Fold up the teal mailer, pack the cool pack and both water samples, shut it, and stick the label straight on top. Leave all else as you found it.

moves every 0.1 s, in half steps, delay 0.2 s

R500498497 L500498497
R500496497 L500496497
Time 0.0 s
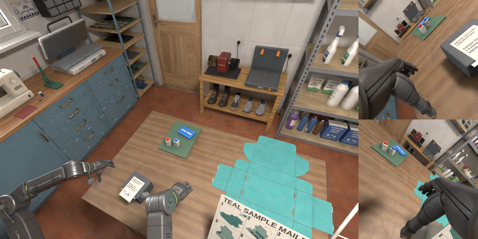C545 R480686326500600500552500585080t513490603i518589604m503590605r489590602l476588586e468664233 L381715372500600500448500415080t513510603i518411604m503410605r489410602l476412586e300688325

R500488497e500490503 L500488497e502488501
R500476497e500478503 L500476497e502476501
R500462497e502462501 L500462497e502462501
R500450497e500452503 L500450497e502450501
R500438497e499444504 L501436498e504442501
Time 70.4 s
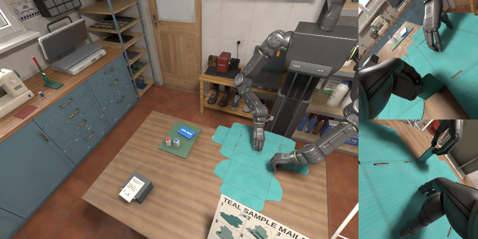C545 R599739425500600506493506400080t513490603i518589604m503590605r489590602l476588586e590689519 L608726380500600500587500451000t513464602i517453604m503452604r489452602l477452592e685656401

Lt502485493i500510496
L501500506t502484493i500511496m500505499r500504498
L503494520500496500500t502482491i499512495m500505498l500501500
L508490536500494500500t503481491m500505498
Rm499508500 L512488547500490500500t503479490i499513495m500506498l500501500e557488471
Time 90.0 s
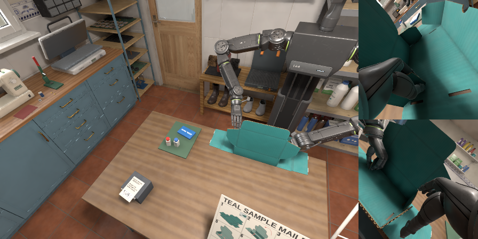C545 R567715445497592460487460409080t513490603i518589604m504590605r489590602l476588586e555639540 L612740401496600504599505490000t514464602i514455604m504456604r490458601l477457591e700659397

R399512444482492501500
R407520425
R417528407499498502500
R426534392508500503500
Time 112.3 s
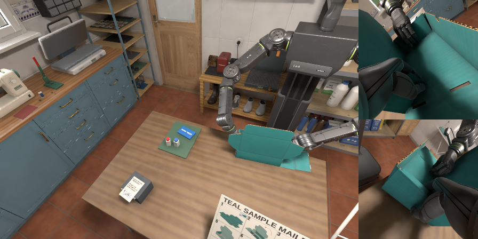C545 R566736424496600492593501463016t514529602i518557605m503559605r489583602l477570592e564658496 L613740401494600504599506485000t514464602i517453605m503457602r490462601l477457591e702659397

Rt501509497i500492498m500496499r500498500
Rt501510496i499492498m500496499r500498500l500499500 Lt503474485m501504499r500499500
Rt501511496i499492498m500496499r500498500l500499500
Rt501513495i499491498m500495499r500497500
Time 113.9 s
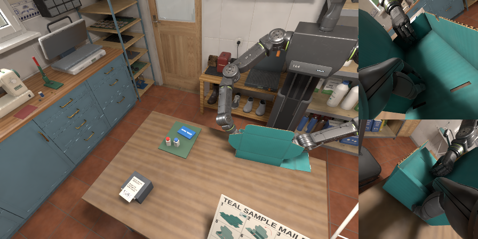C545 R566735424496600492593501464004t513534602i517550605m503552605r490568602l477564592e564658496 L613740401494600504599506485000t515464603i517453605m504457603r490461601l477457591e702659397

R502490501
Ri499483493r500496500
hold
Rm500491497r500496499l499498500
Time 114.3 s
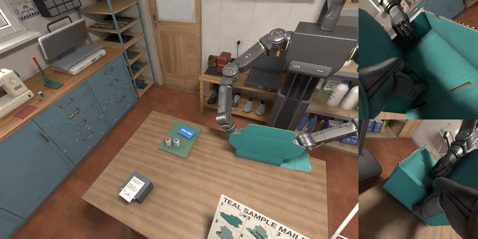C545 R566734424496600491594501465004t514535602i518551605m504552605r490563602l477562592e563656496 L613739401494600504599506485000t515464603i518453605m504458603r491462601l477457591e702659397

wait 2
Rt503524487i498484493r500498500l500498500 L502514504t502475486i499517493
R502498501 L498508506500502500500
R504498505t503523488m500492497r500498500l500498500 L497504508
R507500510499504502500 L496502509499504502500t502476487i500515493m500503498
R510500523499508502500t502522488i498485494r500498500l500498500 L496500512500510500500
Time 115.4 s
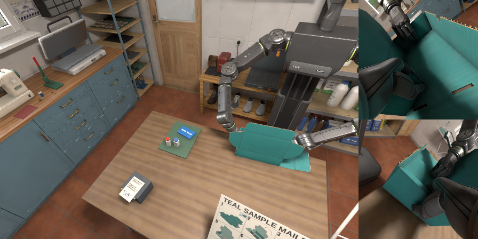C545 R567734426495599491593501462004t514534602i518550605m504551605r490555601l477557592e561656501 L612739402494600504598507481000t514464603i514453605m504457603r491462601l477457591e702659397

R517500543500518500500 L498502516500518500500
R514498531r500499500l500498500 L502506511500514500500
R510500517501508498500 L505510506
L509516502500504497500
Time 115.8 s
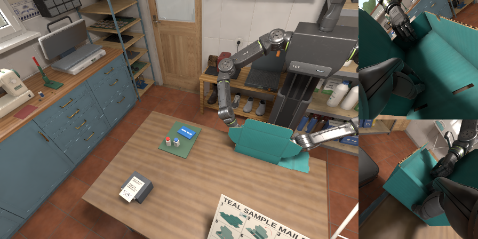C545 R569733433494599491589501454004t514534602i518550605m503551605r490555601l477556592e558654510 L612739404494600505596507472000t514464603i514453605m503457603r491462601l477457591e701661398

L511520498
Rt503521489r500499500l500499500
hold
hold
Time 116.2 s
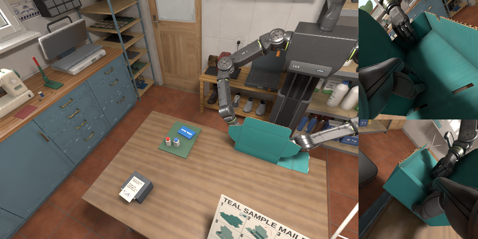C545 R570734435495600492587501451004t514535602i518551605m503552606r490554601l477554592e558654512 L612739405494600505595507468000t514464603i514453605m503457603r491462601l477457591e701662399

hold
R501498498484500511500t502516492i499488495m500494497l500499500
R501500498468500519500t501512495i499490497m500495498
R501502496454500525500t500510496i499492497m500496498e495496554
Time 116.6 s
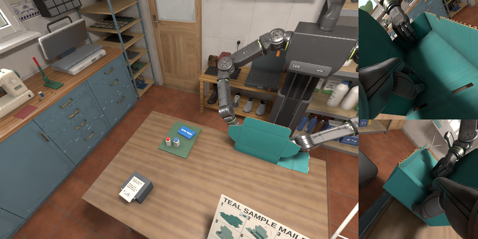C545 R570734435495600492587501451004t514534602i518551605m503552606r490553601l477553592e558654512 L612740405494600505595507468000t514463602i514453605m503457603r491462601l477457591e701662399

R501504496448500529500t500508497i500493498r500500501
R502504494446500529500t500507497i500494498m500497498
R502506494446500529500t500506498m500497499
R502508494447500527500i499496499m500498499r500499500
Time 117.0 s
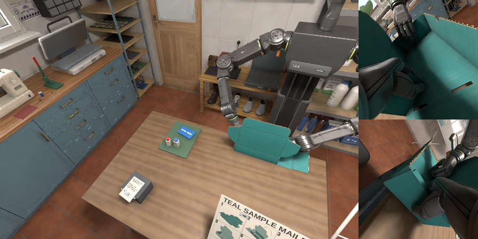C545 R569735434482594470587501450005t514533603i518550605m503552605r490553602l477553592e558654518 L612740405494600505595507468000t514463602i513452605m503457603r491462601l477457591e701662399

R502512494452500527500t499506498
R501518496464500521500i500497499
R501524496478502513500r500499500
R500530497i500498499
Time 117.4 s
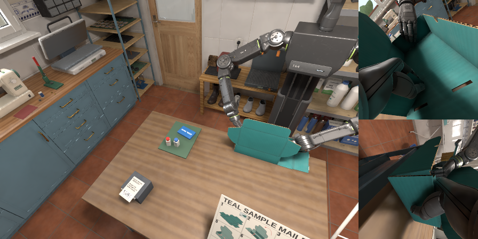C545 R569735433469578446587500451006t514532603i517550605m503551605r490553602l477553592e560658527 L612740404494600505595507468000t514463602i513452605m503457603r491462601l477457591e701662399

R500538497495500504500t500506498i500497499m500498500
R498538499r500499500
hold
hold
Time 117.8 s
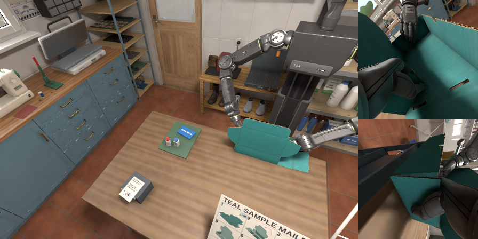C545 R569736432466575443586501449006t513531603i518549605m503550605r490552602l477553592e562661529 L613740405494600505595507468000t514463602i513452605m503456603r491461601l477457591e700662399

R491508498501502496500 L490504497501500498500
R494508501502502494500r500499500
Rt499504499
hold
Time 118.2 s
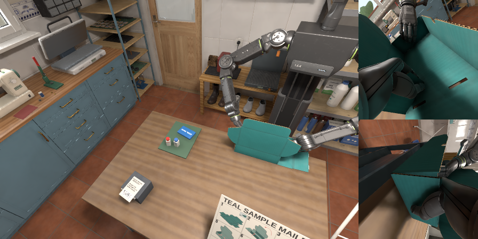C545 R568736433464575444587505450006t514532603i518551605m503552606r490552602l477553592e561660528 L614740405494600505594507468000t514463602i514452605m503456603r491461601l477457591e700663399

R504506498
L503508500
Rt501506498 L503518500
L503526500
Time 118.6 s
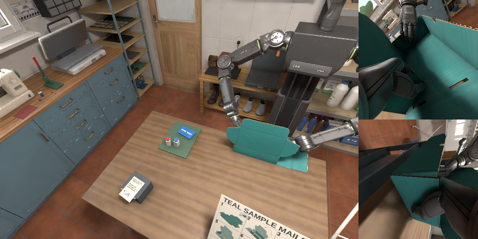C545 R567736432465575445586503449006t513531603i518550605m503551606r490552602l477553592e560659528 L612740405494600505594507468000t514463602i514452605m503456603r491461601l477457591e700663399

hold
hold
hold
hold
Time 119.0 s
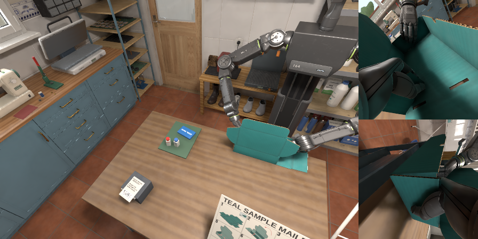C545 R568736432465575444586503449006t513531603i518550605m503551605r490552602l477553592e561660528 L612740405493600505594508468000t514463602i514453605m503457603r491461601l477457591e700663400

R499512492493492500500
R494516488488486499500t500509497i499495499m501497499
R492524487487486498500r500498499
R493530490t500510497
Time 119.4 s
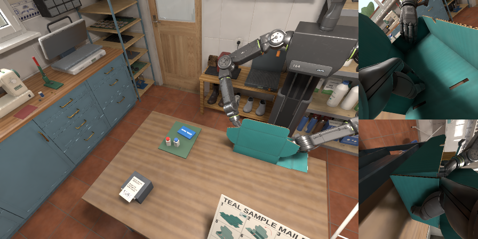C545 R568736432466575443587502451006t513531604i518549605m503550605r490551602l477553592e561660528 L612740405493600505594508468000t514463602i514453605m503457603r491461601l477457591e700663400

R493538490i500496498m500498499
R492544491 L501526498
hold
R489508494501500498500 L489506494501500498500
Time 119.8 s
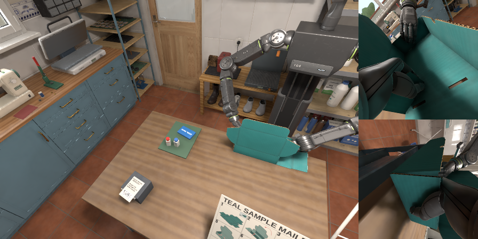C545 R568736432467573440589502454006t514529604i517547604m504549605r490549601l477553592e564664529 L613740405492600505594509468000t514462602i513452605m503456604r491461601l477457591e700664400

hold
hold
Ri500495499
hold
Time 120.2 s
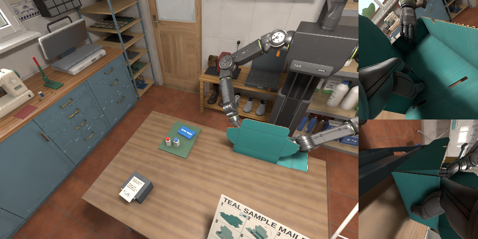C545 R567735431465573442589507455005t514531604i518549605m504549605r490550601l477553592e562661527 L612740405492600506594509468000t515462602i514452605m503456604r491461601l477457591e700664400

L501508498
L501516498
L501526498
L501528498
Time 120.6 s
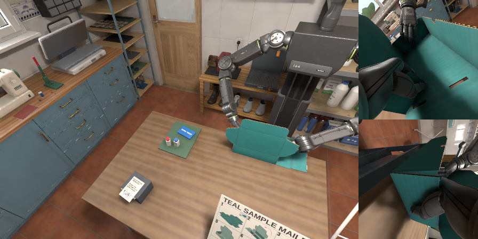C545 R566735431466574441589504454006t514530604i518548605m504549605r490550601l477553592e562662528 L611740405492600506594509468000t515462602i514452605m503456604r491461601l477457591e700664400

Rt500511496
hold
hold
hold
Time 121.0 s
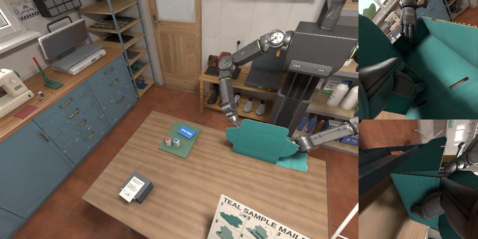C545 R566735431466573441589504454006t514530604i518548605m504549605r490550601l477553592e563662528 L611740405491599506594510468000t515463602i514453605m503457603r491461601l477457591e700664401

R496512489494494498500
R492514484491492496500
R493518482491494498500
R493522482495494504500t499511496
R495528484498496506500
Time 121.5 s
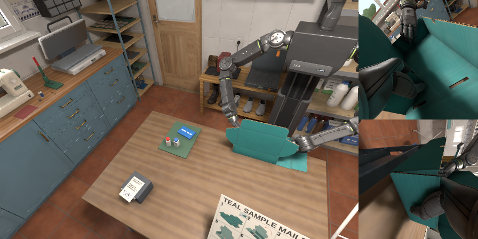C545 R566735431468573439589502455006t515529604i518548605m504549605r490549601l477553592e563664528 L611740405491599506594510468000t515463602i514453605m503457603r491461601l477457591e700664401

R496532485500496507500
R496536485500496510500
R498538483500496510500
hold
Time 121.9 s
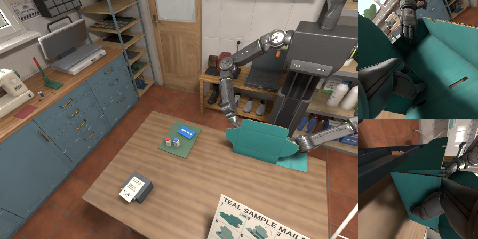C545 R566736431466573440589505455006t515529604i518547605m504548604r490549601l477553592e563664527 L611740405491599505594510469000t515462602i513452605m503456603r491461601l477457591e700665401

hold
hold
R490508493500500497500 L490506493501500498500
hold
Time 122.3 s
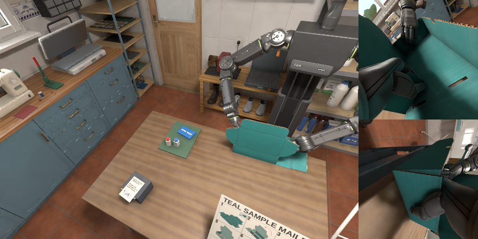C545 R566736430462572441590513458005t515530604i518548605m504548604r490549601l477553592e562661525 L611740405491599505594511469000t515462602i513452605m503456604r491461601l477457591e700665401

R493508492498504493500
hold
R503508500
hold
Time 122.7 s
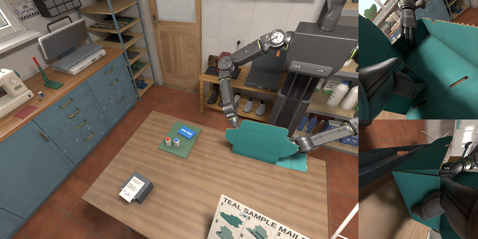C545 R565736430463574443589512457005t514531604i518549605m504549605r490549601l477553592e561660525 L610740404491599506594511469000t515462602i514452605m503456604r491461601l477457591e700665401

L501512498
L501524498
L501528498
L503528500
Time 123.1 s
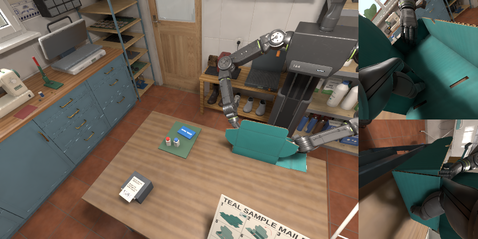C545 R565736430463573443589512457005t514531604i518549605m504549605r490549601l477553592e561660525 L610740404491599506594511469000t515462602i514452605m503456604r491461601l477457591e700665401

hold
hold
hold
Rt501518493i499491496m500496498r500499500l500499500
Rt503528486i499485494m500493497r500498499
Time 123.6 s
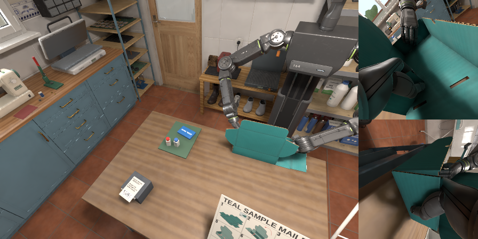C545 R565736430463573442589512457005t514531604i518548605m503549605r490549601l477552592e561661525 L610740404490599506594512469000t515462602i514453605m503457603r491462601l477457591e700665401

Rt503530484i499484493m500492496r500498499l500498500 L503528500
hold
Rl500498500
hold
Rm501493497l500498500
Ri496484493
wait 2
Rl500498500 L504520498497490490500t501483492i503514495
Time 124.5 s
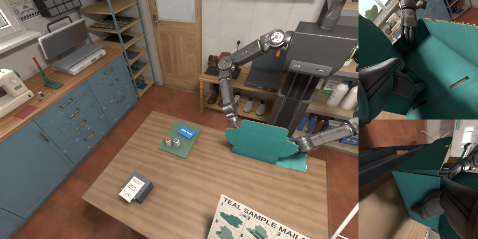C545 R565736430463573442589511457004t514532604i518548605m504548604r490548601l477549592e561661525 L610740404490599506594512469000t515462602i514453605m503457603r491462601l477457591e700665401

L506514495494480485500t500494498i501504499m500501500
L509504494492476481500t500501500i499500500m500499500r500499500
L512496494490480483500t499501500i498499500m500499500r500498500l500498500e486448475
Rt503529484i503484493r500499500l500499500 L516486492492494487500t499501499i499499499m500498499r500498500l500497500e492454477
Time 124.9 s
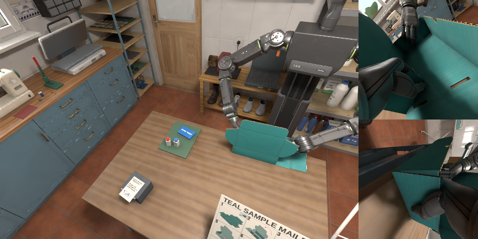C545 R565736430463573443589512457003t513532604i513548605m503548604r490548601l477547592e561660525 L610740404492600505596509472000t516463603i515452605m503456604r491462601l477457591e699664400

L520474493494510491500t499499499i500501499m500501499r500501499l500499500e504460478
L523454500t499502500i499498500m500498500r500499499l499497500e516458475
L522436507498506496500t498511501i500491501m500491501r500485501l499488500
Rl500499500 L524418515500488497500t497520501i502486501m500481501r499475501l499483501
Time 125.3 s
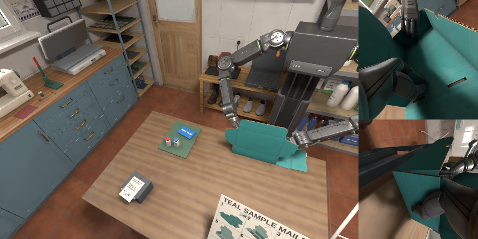C545 R565736430463573443589512457003t513532603i515548605m504548605r489548601l477546592e561660525 L612738403499600500597501478000t516466603i514451604m503454603r490458602l477454591e698657396

L522410527501470498500t497508501i503496500m500495501r500490500l500494500
L515416536500452500500t498505501i502497500m501496501r500496499l501495500
L505428546500442500500t499505501i502494500m501495501r500496499l501492500
L493450552499432502500t500512500i502487500m500487500r500489500l500486500
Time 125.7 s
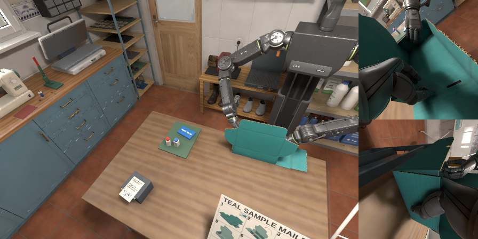C545 R565736430463573442590511457003t514532604i516548605m504548605r489548601l477546592e561660526 L616728405501600499598499480027t513480604i515440605m503441605r490439603l476441592e703649392

L485468556499428502500t500516500i501483500m500483500r500485500l500485499
L480482560499424502500t500518500i501483500m500483500r500484500l500485497
L477488563499422502500t500517500i500485500m500482500r500482500l500486495
L476492565500422503500t500513499
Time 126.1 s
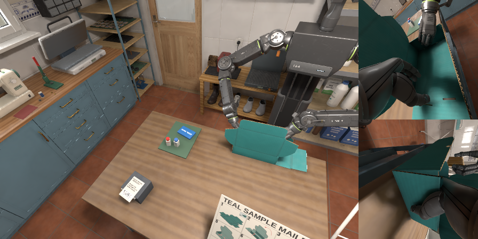C545 R565736430463573442590512457003t514532604i516548605m504548605r489548601l477546592e561660526 L617718412502600499599498513047t512490605i517429606m503431605r490431602l477429592e707653393

L477494568499422502500i500495499e427554550
L475496574502426501500l500499500e388480523
L475502569500428500500t500499500i500501500m500501499r500501500e341394505
Rt501529484 L480514553500438497500m500502500e337366507
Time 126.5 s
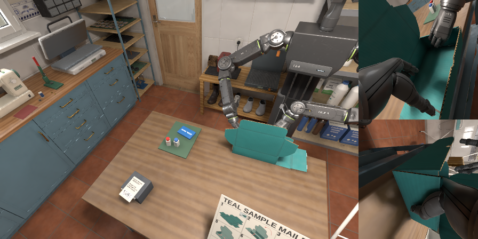C545 R565736430463573442590512457003t514532604i516548605m504548605r489548601l477546592e561660525 L613717422501600500586499551080t512508604i517414605m503413606r490413602l477415587e700663400

L489530534502446494500e360386522
L494546518504460491500e403436532
L497560510507472490500e443484532
L496574502512484491500e471518528
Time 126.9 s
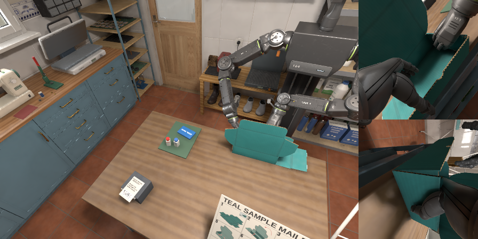C545 R564736430463573442590511457003t513532604i516548605m504548605r489548601l477546592e561660525 L610718432500600502563498578079t512506604i517415605m503415605r490414602l477415587e678649402

L498582499514492491500t500496500i500503500m500502500r500503500l500502501
L496580495514496491500t500495501i500502501m500501500r500505500l500503502
L498570493514498491500t500486502i500507501m500503500r500506500l500505502
L496556492514500491500t500496500i500504500m500504500r500503500l500502501
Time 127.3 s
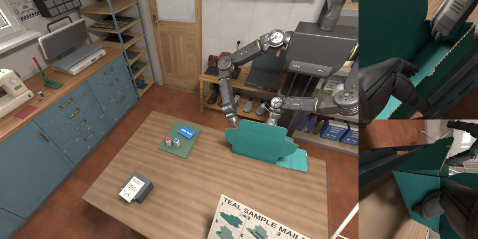C545 R565736430463573442590511457003t513532604i516548605m504548605r489548601l477546592e561660525 L609729433505600507553491585077t512505604i517416605m503415605r490415602l477416588e671648406

L496542492516500492500i500509499m500509500r500505500l500505502
L496526489516500492500t500502499i500502499m500505500r500505500l500504501
Rl499499500 L497518490517500490500t500498499i501502499m500505500
L498518493518500489500t500496500i500502500m500504501r499504500
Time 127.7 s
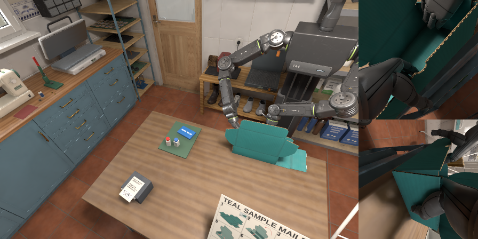C545 R565736430463573443589512457003t513532604i516548605m504548605r489548601l477546592e561660525 L608738432510598515551482584063t513498605i517423606m503421605r490421602l477421590e671653409

L498516493520500487500t500494501i500504501m500502501r499506500l500503500
L499516494522500487500t500494501l500504500
L499516494524500485500t500492500i501505501m500503501r500506500l500506500
L499516494525500484500
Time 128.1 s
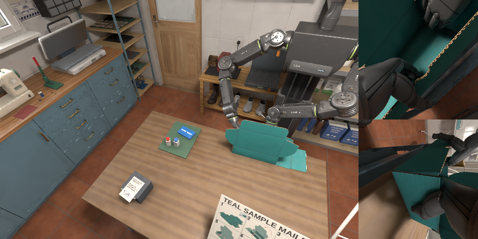C545 R565736430463573443589512457003t513532604i516548605m504548605r489548601l476546592e561660525 L607738431513597521551475583056t513496605i517428605m503426604r489427602l477426591e672653409

L501516496525502484500r500503500
L499516494525502484500
L499516494525502484500
Lt500495500
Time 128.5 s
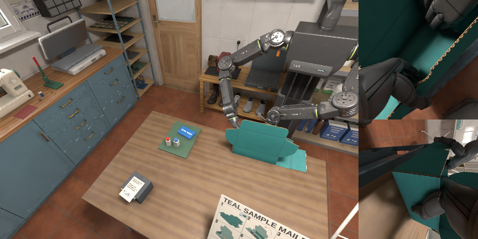C545 R565736430463573443589512457004t513532604i516548605m504548605r489548601l476546592e561660525 L607737430518594529549465580051t513493604i517430605m503429605r489433602l477432591e672653408

L501516496516500489500t500496501i501500501m501498501
Lt500497501
Lt500498501i500497500
Lt500497501i500496500m500497501
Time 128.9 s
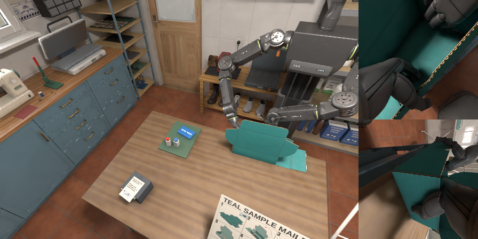C545 R565736430463573443589512457004t513532604i516548605m504548605r489548601l476546592e561661525 L606737430523590536548457577050t513495604i517434605m503431604r489433602l477432591e672653409

hold
Lt499496500
hold
R503510500t500527486i501486494m500494497l501500499 Lt500496500
R502514497497498498500t499522489i501488495m500495498r500500501
R499518494495498496500t498519492i501490497m500496499r500501501
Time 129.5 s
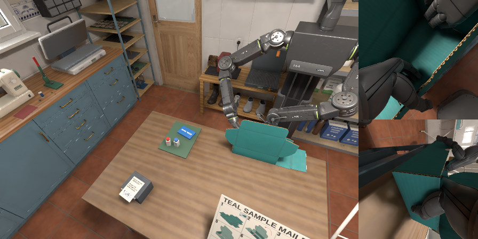C545 R565736430463573443589512457004t513532604i516548605m504548605r489548601l476546592e561661525 L606737430523590537547456576053t513498604i517434605m503430604r489433602l477432591e672653409

R499524492494496495500t498516493i500492497m500497499l500499500
R497528490492496497500t501515494r500498500 Lm500497501
R495532486492496497500t501514495i499493497r500499500
R494536485491496496500t501513495i499494498r500499500
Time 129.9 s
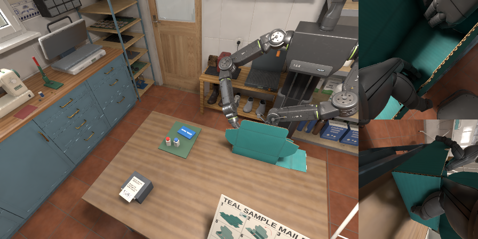C545 R565736429464573442590510457004t513531604i518548605m503548605r489549602l477546592e562662525 L607737430523590537547456576053t514497604i518433605m503430604r489433602l477432591e671654409

Ri500495498m500498499r500499500
Rt500513496
Rt500513496
Rm500499500r500499500
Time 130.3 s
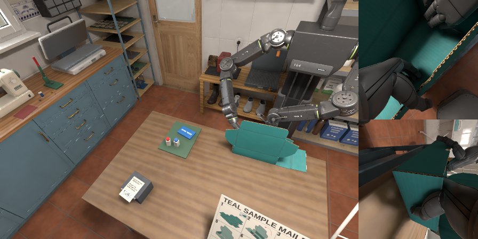C545 R565736429464572440590511458005t514529604i518547604m503547604r489547602l477545592e563663524 L607737430523590538547456576053t514497604i518433605m503429604r489433602l477432591e671654409

Ri499496499
R489508494501500498500 L489506494501500498500
Rt499512496r500499500
hold
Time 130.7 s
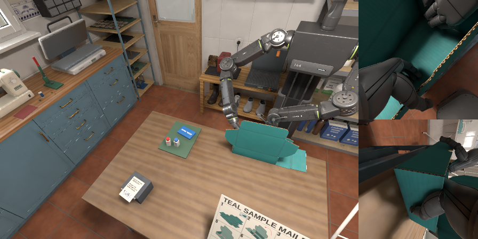C545 R565736429462569439591514460005t515530604i518548605m503547605r489546602l477545592e563663524 L607737430523590538547456576053t514497604i518433605m504430604r489433602l477432591e671654409

hold
L503506500
Rt501514495i500492497r501497499 L504506501501500498500t499499501i500496501
Rt502523490i500488495m501495497r501496498 L506504502497500500500t499501501i500494501m501495501r500496500l499496500
